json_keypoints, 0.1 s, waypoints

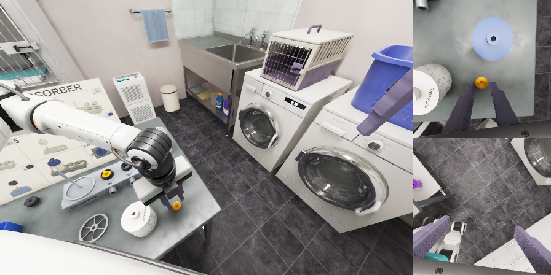R 404 -308 335, 0 0 -100, 0 -100 0, 128. L 290 151 53, 0 0 -100, 77 -64 0, 33. Base. Camera 149 17 507, 69 15 -71, 21 -98 0
{"right": {"points": [404.0, -307.6, 455.0, 404.0, -233.6, 335.0, 404.0, -381.6, 335.0]}, "left": {"points": [289.6, 151.5, 172.5, 310.4, 134.5, 52.6, 269.8, 168.4, 52.4]}, "base": [0.0, 0.0, 0.000]}

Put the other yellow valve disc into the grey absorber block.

{"right": {"points": [403.2, -308.4, 455.1, 403.2, -234.4, 335.1, 403.2, -382.4, 335.1]}, "left": {"points": [290.8, 151.6, 172.4, 311.1, 134.9, 52.4, 270.6, 168.8, 52.5]}, "base": [0.5, 0.4, 0.000]}
